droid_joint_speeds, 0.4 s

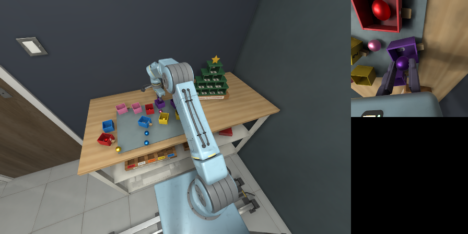R joints -4 49 3 68 -23 74 63, 693 60 82, 0 0 -100, 97 23 0, 27. Torso joints 440. Base. Camera 14 160 626, 63 -21 -75, -32 -95 0

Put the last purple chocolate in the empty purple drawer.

[0.00, 0.04, 0.00, 0.03, 0.03, -0.08, 0.03, 0.68, 0.000, 0.000, 0.000, 0.000]
